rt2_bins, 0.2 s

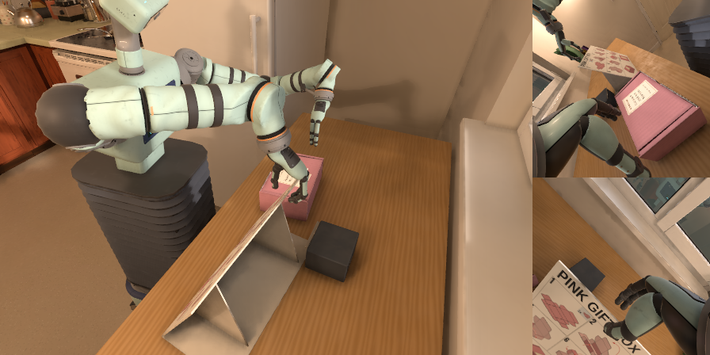R 562 -224 1067, -26 6 -96, 94 -23 -27, 31, tips 13 17 105, 18 60 105, 4 61 105. L 558 203 954, 2 -1 -100, -4 100 -1, 81, tips 13 10 103, 18 -89 104, 4 -89 106. Base. Camera 676 -692 1497, -24 73 -63, 95 30 -2

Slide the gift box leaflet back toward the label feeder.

0 125 128 116 128 128 128 184 128 129 128 128 128 128 128 128 128 128 128 128 128 128 128 0 128 128 128 128 128 128 128 128 128 128 128 128
